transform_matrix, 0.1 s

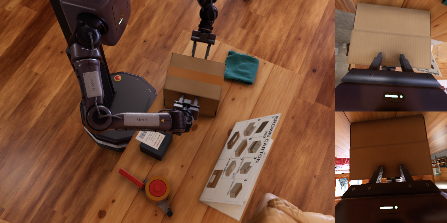R 481 -182 176, -4 83 -55, -100 -5 0, 50. L 470 45 174, 4 -83 -55, 100 5 0, 50. Base. Camera 593 -910 1624, -12 40 -91, 96 28 0
right matrix: 0.024 -0.999 -0.041 0.481 -0.551 -0.047 0.833 -0.182 -0.834 0.002 -0.552 0.176; gripper: 0.050
left matrix: -0.029 0.999 0.044 0.470 0.552 0.052 -0.832 0.045 -0.834 0.000 -0.552 0.174; gripper: 0.050
base: 0.000 0.000 0.000

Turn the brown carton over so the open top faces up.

right matrix: 0.039 -0.999 -0.031 0.481 -0.544 -0.047 0.837 -0.177 -0.838 -0.015 -0.546 0.194
left matrix: -0.015 0.999 0.052 0.468 0.544 0.052 -0.838 0.040 -0.839 0.016 -0.544 0.192
